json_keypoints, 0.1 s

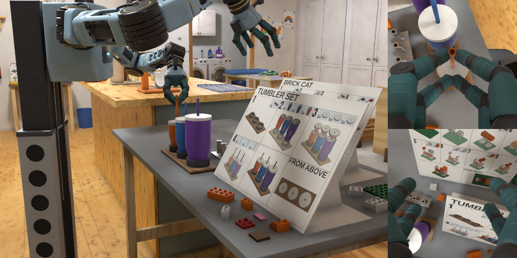R 584 -171 377, 49 35 -80, 58 -82 0, 84, tips 19 -50 131, 19 51 131, -19 50 131, -19 -50 131. L 343 68 196, 2 -65 -76, -100 -1 -1, 3, tips 18 9 130, 19 -10 131, -19 -6 130, -19 6 130. Base. Camera 323 -1316 386, 6 98 -21, 100 -6 -1
{"right": {"points": [525.9, -212.9, 473.4, 554.4, -128.7, 377.5, 614.5, -213.8, 377.1], "thumb": [19.1, -49.8, 130.7], "index": [18.6, 50.6, 131.2], "middle": [-18.6, 50.1, 131.2], "ring": [-18.6, -49.6, 131.1]}, "left": {"points": [340.9, 146.1, 286.8, 331.4, 67.7, 195.8, 354.2, 67.9, 196.1], "thumb": [18.3, 9.3, 130.3], "index": [18.6, -9.7, 130.8], "middle": [-18.6, -5.8, 130.1], "ring": [-18.6, 5.7, 130.1]}, "base": [0.0, 0.0, 0.000]}

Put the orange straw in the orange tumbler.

{"right": {"points": [526.0, -212.9, 473.3, 554.4, -128.5, 377.3, 614.8, -214.0, 377.1], "thumb": [19.0, -50.1, 130.7], "index": [18.6, 50.6, 131.1], "middle": [-18.6, 51.1, 131.0], "ring": [-18.6, -50.6, 131.0]}, "left": {"points": [339.5, 146.4, 253.0, 332.0, 68.9, 161.2, 352.0, 69.1, 161.6], "thumb": [18.3, 2.5, 127.7], "index": [18.6, 2.4, 125.8], "middle": [-18.6, 3.5, 125.8], "ring": [-18.6, -3.6, 125.8]}, "base": [-0.1, -0.1, 0.000]}
